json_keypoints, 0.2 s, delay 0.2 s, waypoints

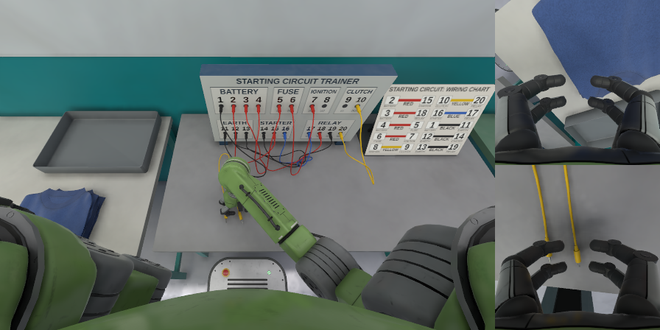R 339 33 851, -6 -1 -100, 22 -98 0, 33, tips 19 -25 131, 18 24 131, -18 25 130, -18 -24 131. L 247 643 978, 7 -3 -100, 44 90 0, 33, tips 18 25 131, 18 -24 131, -18 -24 131, -18 24 131. Base. Head 0 60. Camera 98 2 1596, 50 0 -87, 0 -100 0
{"right": {"points": [346.3, 34.9, 970.8, 332.9, 59.2, 851.0, 344.6, 7.3, 851.0], "thumb": [18.6, -24.8, 130.7], "index": [18.4, 24.5, 130.6], "middle": [-18.4, 24.6, 130.4], "ring": [-18.4, -24.4, 130.5]}, "left": {"points": [239.0, 646.8, 1097.5, 258.7, 666.6, 977.9, 235.3, 619.3, 977.8], "thumb": [18.3, 24.6, 130.6], "index": [18.4, -24.1, 130.6], "middle": [-18.4, -24.5, 130.8], "ring": [-18.4, 24.3, 131.0]}, "base": [0.0, 0.0, 0.000], "head": [0.001, 1.047]}

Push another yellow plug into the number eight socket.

{"right": {"points": [345.5, 36.6, 954.7, 330.9, 55.0, 835.1, 343.1, 13.3, 835.1], "thumb": [18.6, -19.5, 130.6], "index": [18.4, 19.3, 130.6], "middle": [-18.4, 19.7, 130.4], "ring": [-18.4, -19.4, 130.5]}, "left": {"points": [239.2, 647.0, 1097.1, 258.8, 666.6, 977.4, 235.4, 619.5, 977.4], "thumb": [18.3, 25.0, 130.6], "index": [18.4, -24.2, 130.5], "middle": [-18.4, -24.6, 130.7], "ring": [-18.4, 24.4, 130.9]}, "base": [0.0, 0.3, 0.000], "head": [0.010, 1.040]}
